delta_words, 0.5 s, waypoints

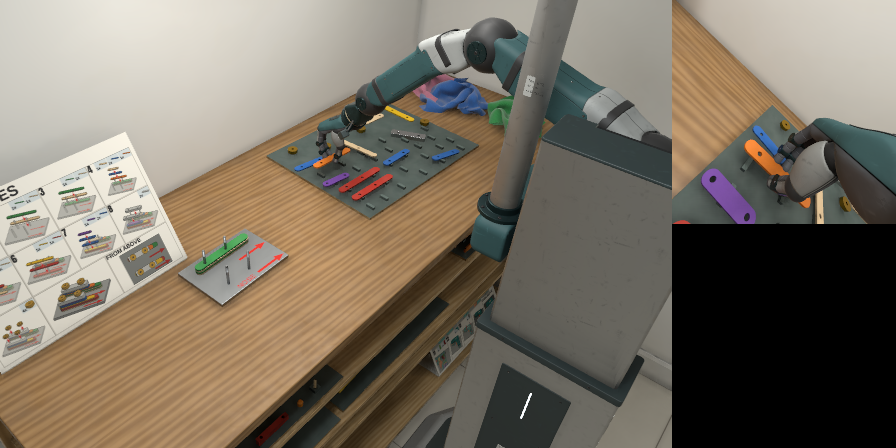R 14 868 1324, 1 100 2, -72 0 70, 15, tips 15 32 124, 24 61 125, 6 61 125. Base. Camera 924, 2 64 77, 100 -3 0

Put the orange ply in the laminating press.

R left 22 up 41 near 111 tipaway 1 ccw 9 close 14t502521493i498491497m500491496 B500500500
